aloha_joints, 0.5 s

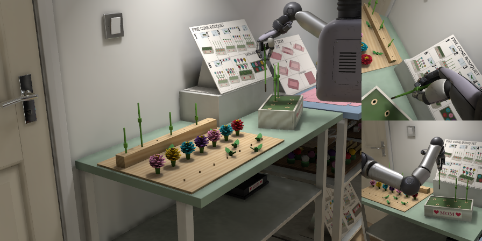R joints 148 114 64 104 -99 -84 -8, 378 -481 1032, 2 0 -100, 100 1 2, 6, tips 12 29 105, 20 48 106, 5 48 106, -8 35 50. Torso joints 768. Base. Camera -15 1337 1311, 37 -89 -27, -93 -38 -5
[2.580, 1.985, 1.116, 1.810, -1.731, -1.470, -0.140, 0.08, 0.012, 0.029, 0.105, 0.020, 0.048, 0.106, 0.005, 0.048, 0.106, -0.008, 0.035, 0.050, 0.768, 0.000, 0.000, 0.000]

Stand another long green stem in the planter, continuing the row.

[2.538, 2.087, 1.129, 1.717, -1.736, -1.425, -0.346, 0.00, 0.011, 0.036, 0.103, 0.019, 0.044, 0.104, 0.005, 0.044, 0.104, -0.008, 0.035, 0.050, 0.768, 0.000, 0.000, 0.000]
